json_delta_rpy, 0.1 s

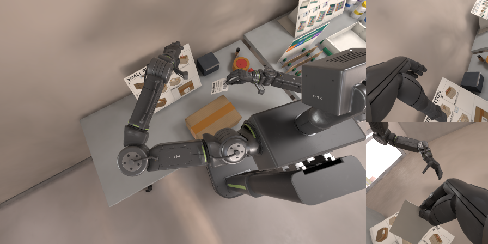R 404 42 265, 19 86 -48, 13 46 88, 0, tips 13 33 103, 17 41 105, 3 41 104, -10 42 101, -23 40 92. L 477 269 461, 30 -17 -94, -81 47 -34, 81, tips 13 10 103, 18 -89 104, 4 -89 105, -11 -90 102, -24 -88 86. Base. Camera 0 348 1061, 33 -2 -95, -29 -95 -8

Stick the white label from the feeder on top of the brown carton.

{"right": {"position": {"x": -19.5, "y": 6.7, "z": -0.6}, "rotation": {"roll": 1.1, "pitch": -0.8, "yaw": 5.5}}}
